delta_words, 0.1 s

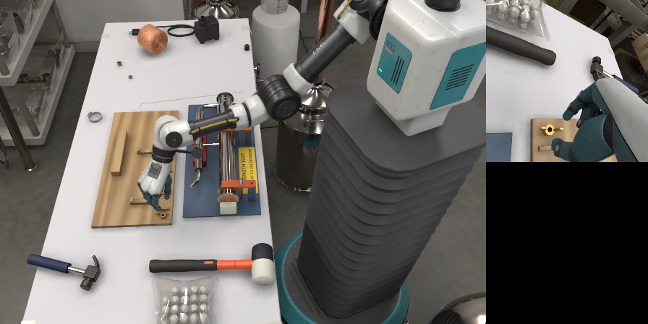R -235 1050 757, 1 100 0, -45 0 -89, 15, tips 15 25 124, 15 68 125, 7 43 74, -10 40 66, -22 39 60. Base. Camera 1870, 0 76 66, 100 0 0

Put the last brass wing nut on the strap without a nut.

R left 9 down 5 near 12 ccw 2t500500500i500500500m500500500r500500500l500500500 B500500500
